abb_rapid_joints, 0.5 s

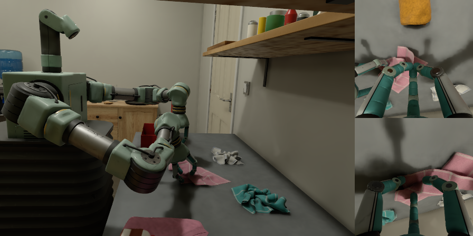R joints 64 21 -73 108 -162 106 168, 513 2 28, 34 23 -91, 46 80 37, 42, tips 0 -29 147, 25 15 147, -25 14 147. L joints 83 32 -78 102 -137 123 131, 495 140 104, 0 -1 -100, -25 97 -1, 0, tips 0 7 147, 8 -6 147, -3 -4 146. Torso joints 308. Base. Camera 386 -898 443, 10 98 -20, 100 -9 4
T_ROB_R: MoveAbsJ [64.3,20.5,-72.6,108.4,-162.0,105.8,168.3], vmax, fine, tool0;
T_ROB_R: g_MoveTo 41.9;
T_ROB_R: Set_thumb [0.0,-29.1,146.6];
T_ROB_R: Set_index [24.9,14.9,146.8];
T_ROB_R: Set_middle [-24.9,14.3,146.6];
T_ROB_L: MoveAbsJ [83.0,32.2,-77.8,102.2,-136.8,122.9,130.9], vmax, fine, tool0;
T_ROB_L: g_MoveTo 0.0;
T_ROB_L: Set_thumb [0.0,6.5,146.9];
T_ROB_L: Set_index [8.1,-5.9,146.8];
T_ROB_L: Set_middle [-2.8,-3.6,146.4];
Set_torso [308.3];
Set_base [0.0,0.0,0.0];

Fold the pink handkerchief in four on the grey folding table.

T_ROB_R: MoveAbsJ [64.0,20.3,-72.7,107.9,-162.1,105.4,168.2], vmax, fine, tool0;
T_ROB_R: g_MoveTo 41.8;
T_ROB_R: Set_thumb [0.0,-29.5,146.8];
T_ROB_R: Set_index [24.8,14.9,146.8];
T_ROB_R: Set_middle [-24.8,14.2,146.6];
T_ROB_L: g_MoveTo 5.8;
T_ROB_L: Set_thumb [0.0,-7.9,139.1];
T_ROB_L: Set_index [-8.6,5.3,135.3];
T_ROB_L: Set_middle [12.6,7.3,134.9];
Set_base [-0.1,0.2,0.0];
